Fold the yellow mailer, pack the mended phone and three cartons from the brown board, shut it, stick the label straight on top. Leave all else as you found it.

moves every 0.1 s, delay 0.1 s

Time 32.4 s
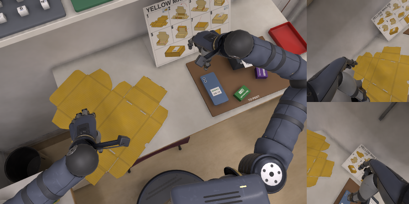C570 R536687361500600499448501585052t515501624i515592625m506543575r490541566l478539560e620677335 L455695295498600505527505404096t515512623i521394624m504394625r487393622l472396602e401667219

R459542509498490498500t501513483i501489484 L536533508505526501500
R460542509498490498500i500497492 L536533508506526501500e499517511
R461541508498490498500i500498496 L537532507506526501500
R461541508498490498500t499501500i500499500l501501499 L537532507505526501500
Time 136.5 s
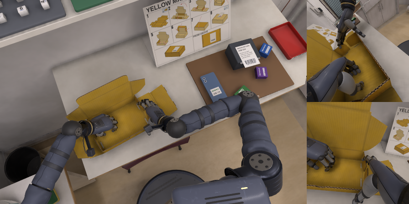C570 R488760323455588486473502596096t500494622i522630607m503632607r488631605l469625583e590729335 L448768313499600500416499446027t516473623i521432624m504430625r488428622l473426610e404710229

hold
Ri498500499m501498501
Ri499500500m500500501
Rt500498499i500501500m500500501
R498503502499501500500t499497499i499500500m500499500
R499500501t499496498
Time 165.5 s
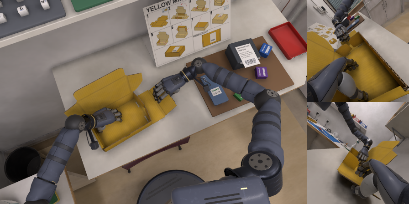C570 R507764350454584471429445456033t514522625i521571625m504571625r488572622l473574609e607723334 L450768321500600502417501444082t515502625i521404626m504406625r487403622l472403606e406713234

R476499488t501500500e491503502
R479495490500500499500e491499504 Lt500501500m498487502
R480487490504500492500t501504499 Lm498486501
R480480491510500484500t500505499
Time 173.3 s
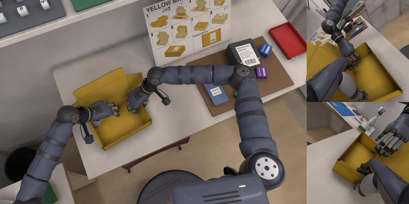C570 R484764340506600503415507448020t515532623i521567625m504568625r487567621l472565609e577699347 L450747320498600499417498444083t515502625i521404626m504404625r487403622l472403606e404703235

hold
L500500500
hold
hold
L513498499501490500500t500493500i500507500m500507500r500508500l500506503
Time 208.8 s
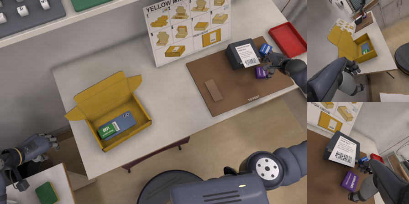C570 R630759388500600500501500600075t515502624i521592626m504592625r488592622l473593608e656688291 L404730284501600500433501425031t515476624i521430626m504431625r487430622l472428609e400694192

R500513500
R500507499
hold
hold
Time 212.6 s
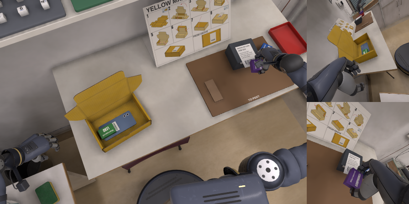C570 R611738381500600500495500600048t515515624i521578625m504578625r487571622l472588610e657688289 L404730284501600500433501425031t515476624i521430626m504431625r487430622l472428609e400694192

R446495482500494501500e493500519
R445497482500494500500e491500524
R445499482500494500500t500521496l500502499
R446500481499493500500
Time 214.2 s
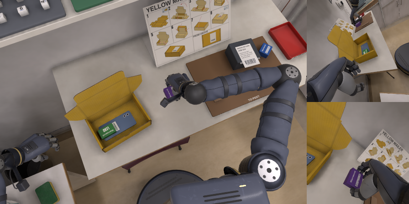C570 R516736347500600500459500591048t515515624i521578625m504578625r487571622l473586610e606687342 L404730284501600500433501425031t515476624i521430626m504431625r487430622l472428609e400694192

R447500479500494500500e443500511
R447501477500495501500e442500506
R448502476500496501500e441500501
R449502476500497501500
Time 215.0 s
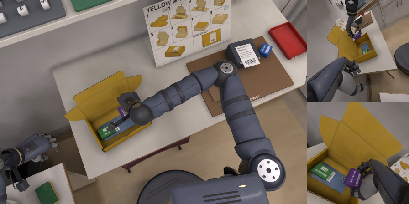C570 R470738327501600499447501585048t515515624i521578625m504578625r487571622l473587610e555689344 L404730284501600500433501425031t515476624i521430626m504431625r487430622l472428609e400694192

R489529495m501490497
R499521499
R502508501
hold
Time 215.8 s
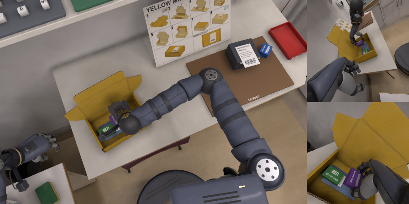C570 R462749323500600500446500584048t515515624i521578625m504578625r487571622l473587610e547694341 L404730284501600500433501425031t515476624i521430626m504431625r487430622l472428609e400694192

R500523500
R500521500e499509498
R500518500e498506498
R500514500
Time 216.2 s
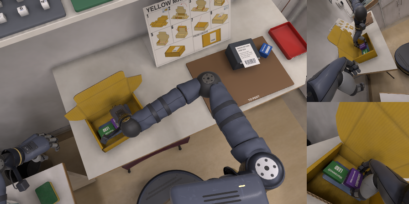C570 R462760323500600500446500584048t515515624i521578625m504578625r487571622l473587610e547700340 L404730284501600500433501425031t515476624i521430626m504431625r487430622l472428609e400694192

R500510500
R501505500
hold
hold
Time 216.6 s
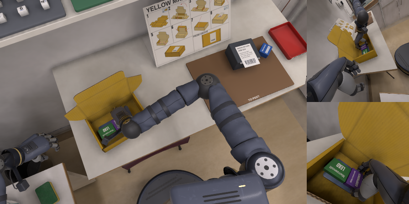C570 R462764323500600500446500584048t515515624i521578625m504578625r487571622l473587610e547702340 L404730284501600500433501425031t515476624i521430626m504431625r487430622l472428609e400694192

R500500500
Rt501516498i500491499m500493498l500502500
Rt500505500i500497500m500497500l500501500
Rt500499500i500501500m500501500r500501500
Rt500498500i500502500m500502500r500503500l500501500
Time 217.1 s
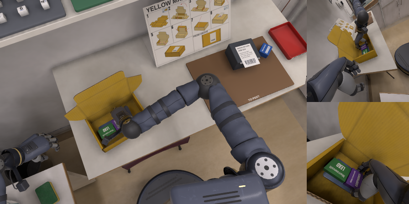C570 R462764323500600500446500584049t515513624i521578626m504578625r487571622l473589609e547702340 L404730284501600500433501425031t515476624i521430626m504431625r487430622l472428609e400694192

Rt500497500i500503500m500503500r500504500l500502499
Rt500497500i500504500m500504500r500505500l500504499
Rt500489500i500512500m500511500r500518500l500511495
Ri500512500m500512500r500519500
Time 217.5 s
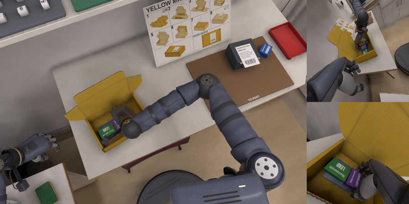C570 R462764323500600500446500584057t515510624i521582626m504582625r487576622l473589609e547702340 L404730284501600500433501425031t515476624i521430626m504431625r487430622l472428609e400694192

Rl499507497
Rl499503499
R500499500l499500500
R500494500l500499501
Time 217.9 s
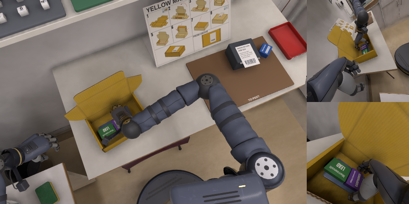C570 R462764323500600500446500584077t515501624i521593626m504593625r487593622l473596606e547702340 L404730284501600500433501425031t515476624i521430626m504431625r487430622l472428609e400694192

R500487500l500498501
R501475500
R500465500
R500460500e501477503
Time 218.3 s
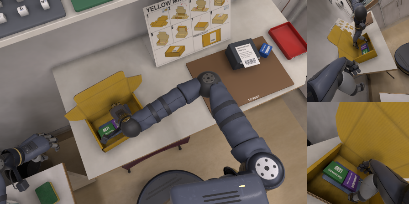C570 R462756323500600500446500584077t515500624i521593626m504593625r487593622l472594607e547700340 L404730284501600500433501425031t515476624i521430626m504431625r487430622l472428609e400694192

R504461501500501500500e503477503
R522472510500503500500e520482508
R541485519500505499500
R550490524499506500500
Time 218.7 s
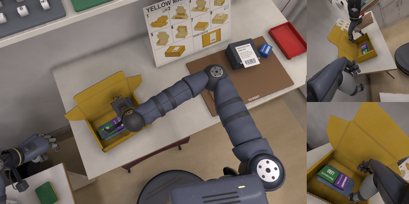C570 R468742326500600500448499586077t515500624i521593626m504593625r487594622l472594607e551690343 L403731283501600500433501425031t515476624i521430626m504431625r487430622l472428609e400694192

R551491524499506500500
R551492523500506499500e552494507
R550491523500506499500e552494502
R549493523500507500500e553496498
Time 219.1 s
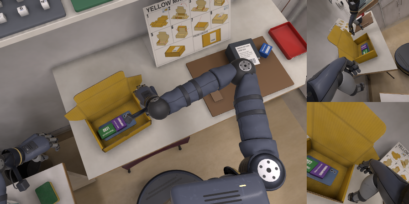C570 R491738337500600500456500590077t515500624i521593626m504593625r487594622l472594607e573689347 L404730284501600500433501425031t515476624i521430626m504431625r487430622l472428609e400694192

R550495524500508500500e553496494
R550497526500509499500e550498491
R549498527500509499500e549500488
R548499527500509500500e548499484 Le500497499
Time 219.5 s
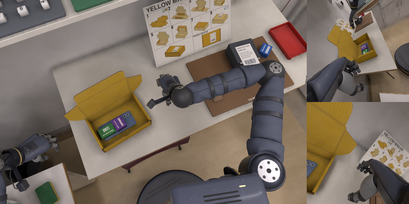C570 R512736348499600500468500595077t515500624i521593626m504593625r487594622l472594607e597687345 L404730284501600500433501425031t515476624i521430626m504431625r487430622l472428609e400694192

R549499527500510500500
R549499527500510499500
R549499527500510499500
R548500527500510500500
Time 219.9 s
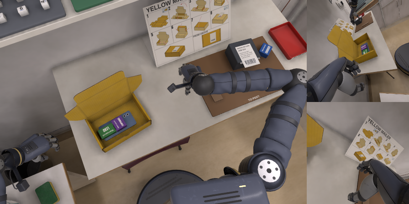C570 R534736361500600500482500598077t515500624i521593626m504593625r487594622l472594607e618687337 L404730284501600500433501425031t515476624i521430626m504431625r487430622l472428609e400694192

R548499527500509500500
R549498527500509500500
R549499527500510500500
R549499527500510500500
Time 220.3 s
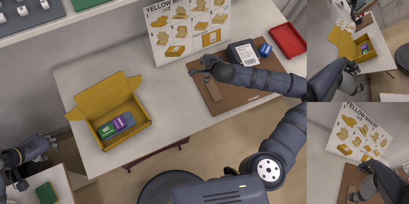C570 R555735373499600499497501600077t515500624i521593626m504593625r487594622l472594607e633688326 L404730284501600500433501425031t515476624i521430626m504431625r487430622l472428609e400694192

R549499527500510499500
R549499527501510499500
R548499527501510500500
R548499527500510500500
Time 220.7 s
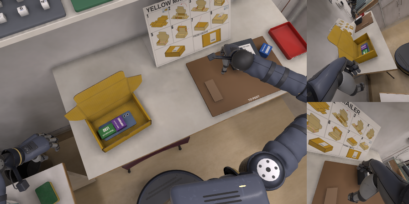C570 R577735385500600500512500599077t515500624i521593626m504593625r487594622l472594607e642688317 L404730284501600500433501425031t515476624i521430626m504431625r487430622l472428609e400694192

R549499527500509500500
R549499527501509500500
R549499527501510500500
R548499527500510499500
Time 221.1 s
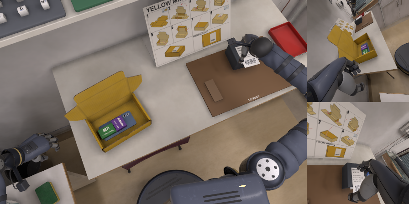C570 R598735397499600500526500597077t515500624i521593626m504593625r487594622l472594607e645688312 L404730284501600500433501425031t515476624i521430626m504431625r487430622l472428609e400694192

R548499527500510499500
R548499527501510500500
R548499527501510500500
R548499527501509499500
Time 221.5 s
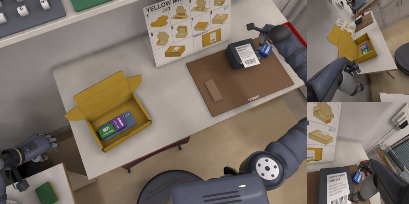C570 R619734410499600500541501591077t515500624i521593626m504593625r487594622l472594607e645688313 L404730284501600500433501425031t515476624i521430626m504431625r487430622l472428609e400693192

R546502525500509499500e490498513 Le499500500
R532517518500507499500
R516528510
R506522504501501499500
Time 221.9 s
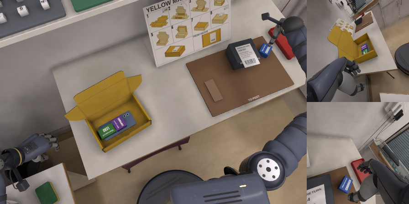C570 R636739419500600499551501586077t515500624i521593626m504593625r487594622l472595607e641688318 L404730284501600500433501425031t515476624i521430626m504431625r487430622l472428609e400693192

R501507501
hold
hold
hold
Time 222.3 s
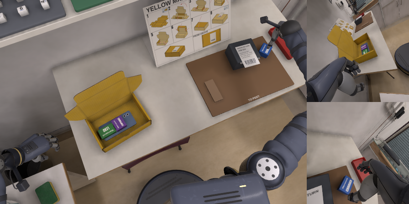C570 R637743420500600500551500586077t515500624i521593626m504593625r487594622l472595607e640689319 L404730284501600500433501425031t515476624i521430626m504431625r487430622l472428609e400693192

hold
R500515500500499500500
R500528500
R500532500500499500500
R500529500
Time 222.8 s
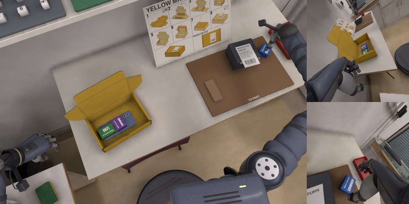C570 R637749420500600500550500586077t515500624i521593626m504593625r487594622l472594607e640690319 L404730284501600500433501425031t515476624i521430626m504431625r487430622l472428609e400693192

R500526500
R500523500
R499518500
R500513500
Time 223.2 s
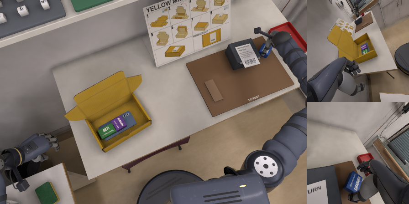C570 R637761420500600500550500587077t515500624i521593626m504593625r487594622l472595607e638693321 L404730284501600500433501425031t515476624i521430626m504431625r487430622l472428609e400693192

R500506500
hold
hold
hold
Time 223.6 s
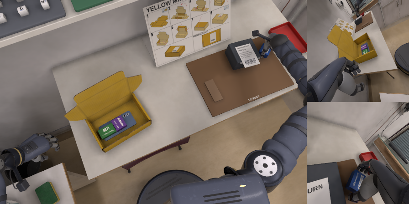C570 R637764420500600500550500587077t515500624i521593626m504593625r487594622l472595607e638693322 L404730284501600500433501425031t515476624i521430626m504431625r487430622l472428609e400693192

hold
Rt500504500i500496500m500496500r500496500l500496501
Rt500505500m500495500r500495500l500496502
Rt500505500i500496500m500495500r500495500l500496501
Rt500505500i500495500m500495500r500495500l500492501
Rt500505500m500495500r500495500
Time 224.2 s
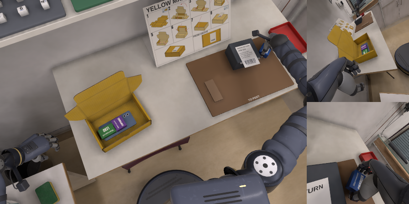C570 R637764420500600500550500587069t515505624i521589625m504589625r487589622l472590609e638693321 L404730284501600500433501425031t515476624i521430626m504431625r487430622l472428609e400693192

Rt500504500i500495500m500495500r500495500l500495500
Rt500504500i500495500m500495500r500495500l500496500
Rt500504500i500495500m500495500r500495500l500495500
Rt500504500i500495500m500495500r500495500l500495500
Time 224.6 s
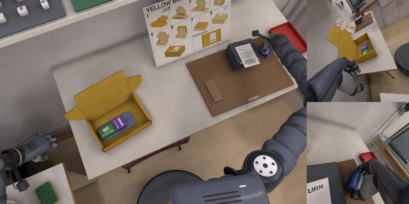C570 R637764420500600500550500587058t515509624i521583625m504583625r487583622l473582609e638693321 L404730284501600500433501425031t515476624i521430626m504431625r487430622l472428609e400693192

Rt500499500i500495500m499500500r500495500l500495500
Rt500504500i500498500m500499500r500499500l500499500
Rt500514499i500496499m500498499r500499500
Rt501523497i500492499m500495499r500498500
Rt501523497i499490499m500494499
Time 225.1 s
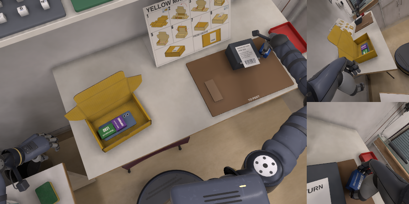C570 R637764420500600500550500587054t515510624i521580625m504580625r487580622l472577609e638693321 L404730284501600500433501425031t515476624i521430626m504431625r487430622l472428609e400693192

Rt501523497i499487499m500492499l500499500
Rl500498500
Rr501496499
Rt500523496i500487498
hold
R500499499
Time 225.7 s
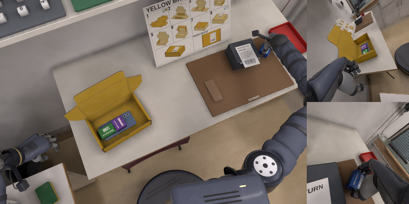C570 R637764420500600500550500587052t516512625i521580626m504580625r488579622l472575609e638693321 L404730284501600500433501425031t515476624i521430626m504431625r487430622l472428609e400693192

R500492500
R500482500
R500470500
R500460499
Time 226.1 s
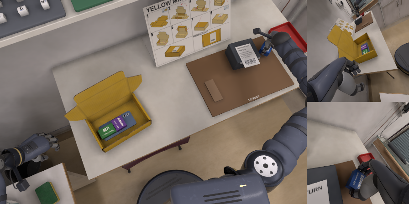C570 R637759420500600500550500587052t516512624i521580625m504580625r488579622l472575609e638693321 L404730284501600500433501425031t515476624i521430626m504431625r487430622l472428609e400693192

R494457496500498500500
R485460491500497500500
R471471484500495500500
R458482477499492501500
